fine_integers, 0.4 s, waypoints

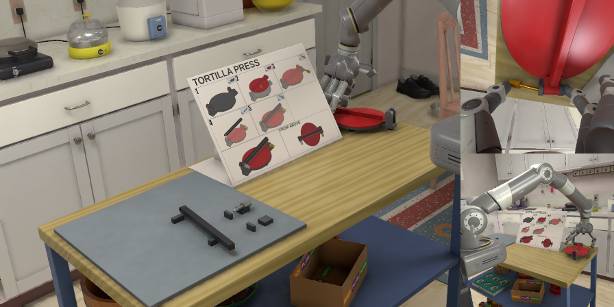R 772 -123 37, 16 15 -98, -38 92 8, 101, tips 0 -65 176, 30 117 162, 0 60 178, -30 119 162. Camera -687 1150 734, 79 -47 -40, -54 -84 -8
77179,-12330,3740,-5673,28997,1693,10114,0,-6454,17595,3034,11749,16242,0,5990,17824,-3034,11870,16210

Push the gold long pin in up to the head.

77086,-12513,4108,-5407,28978,939,10594,0,-6509,17585,3034,12410,15734,0,6427,17745,-3034,12458,15667
